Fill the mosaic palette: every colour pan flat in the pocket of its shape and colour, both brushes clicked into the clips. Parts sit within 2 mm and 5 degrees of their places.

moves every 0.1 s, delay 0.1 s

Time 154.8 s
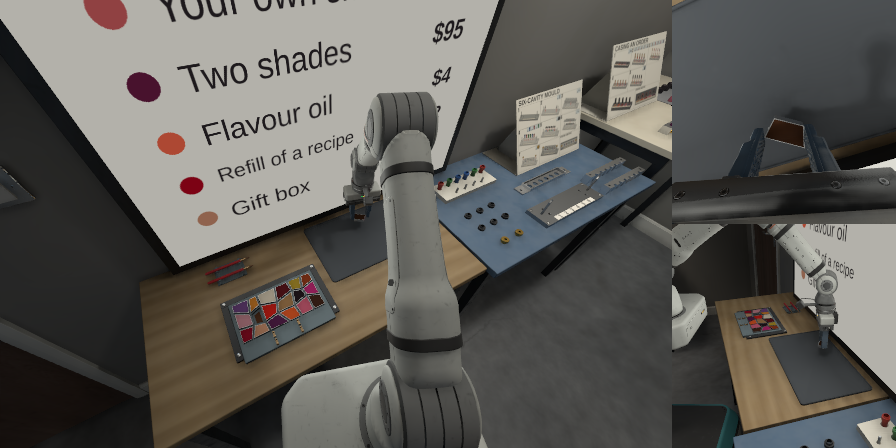C548 R520682421500600500402500481043e526558354

R455500447499515500500
R455500448499515500500
R455500448500516501500
R456499448500515501500
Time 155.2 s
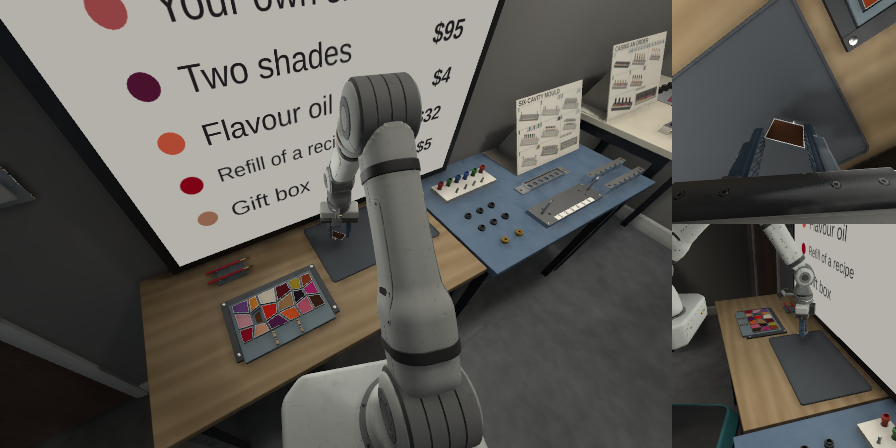C548 R502682400501600500400501503043e515548345

R456499448499515501500
R455500448499515500500
R455500448500516500500
R455500448500515501500
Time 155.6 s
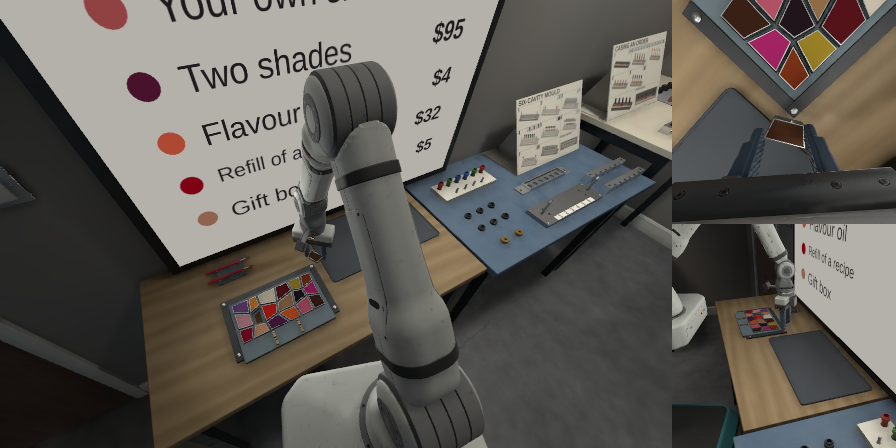C548 R481681376501600500404501527043e501542333

R456500448500515501500
R456500448499515501500
R455500448499516500500
R457501450499516500500
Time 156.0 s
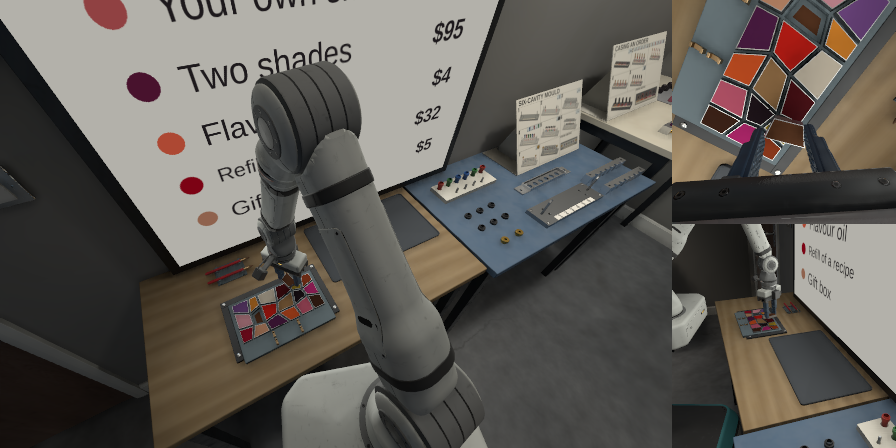C548 R464681355500600500411500546043e489539322

R461504455500515501500
R471509466500513501500
R482515480499511501500
R491515492499507500500
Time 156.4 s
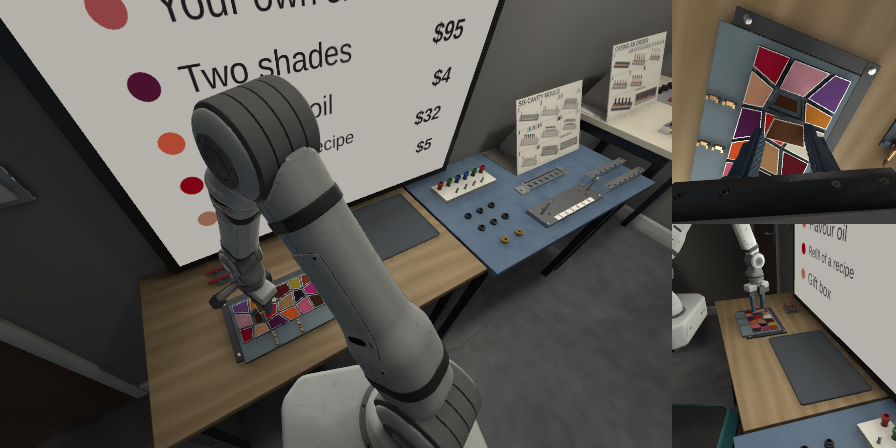C548 R451683340501600501421500561043e482540315

R497508498
R500502499500501500500
hold
R500500500
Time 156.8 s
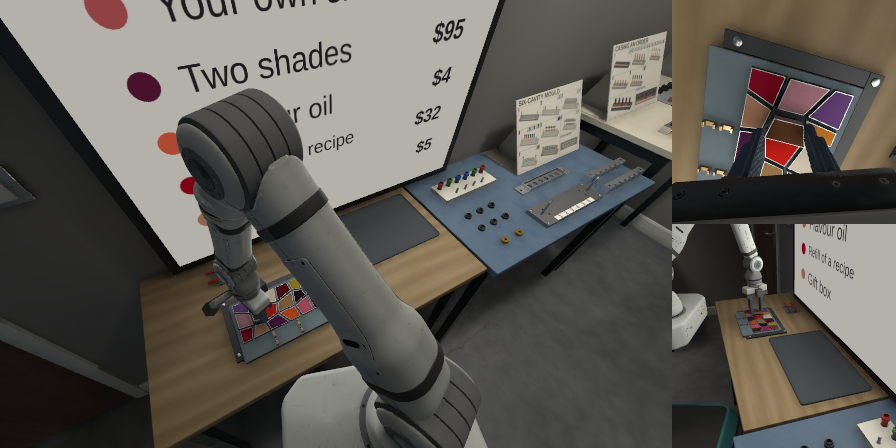C548 R449687338501600500425501566043e478543315

hold
R500503500
R499506500
R499508500
